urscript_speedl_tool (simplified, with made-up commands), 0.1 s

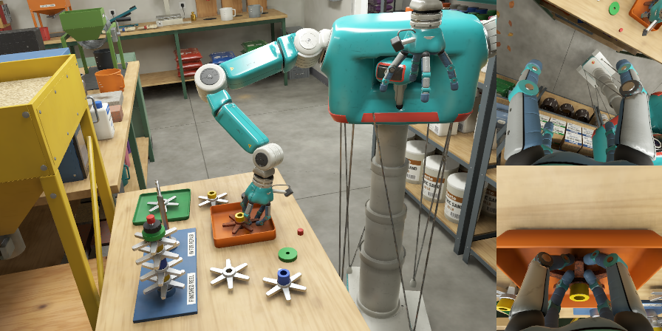R -41 728 1057, -27 96 -4, -57 -19 -80, 24, tips 0 -18 121, 18 0 122, 0 19 122, -19 0 121. L 351 292 893, 0 100 0, -98 0 17, 126, tips 0 73 123, 73 0 123, 0 -73 123, -73 0 123. Base. Camera 1597, -4 46 89, 100 8 0

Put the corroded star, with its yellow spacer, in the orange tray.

right: speedl(in_tool([0.000, 0.000, 0.000, 0.00, 0.00, 0.00]), a=5)
right: rq_move(200)
right: set_thumb([0.000, 0.000, 0.000])
right: set_index([0.000, 0.000, 0.000])
right: set_middle([0.000, 0.000, 0.000])
right: set_ring([0.000, 0.000, 0.000])
left: speedl(in_tool([0.000, 0.000, 0.000, 0.00, 0.00, 0.00]), a=5)
left: rq_move(0)
left: set_thumb([0.000, 0.000, 0.000])
left: set_index([0.000, 0.000, 0.000])
left: set_middle([0.000, 0.000, 0.000])
left: set_ring([0.000, 0.000, 0.000])
set_base([0.000, 0.000, 0.00])
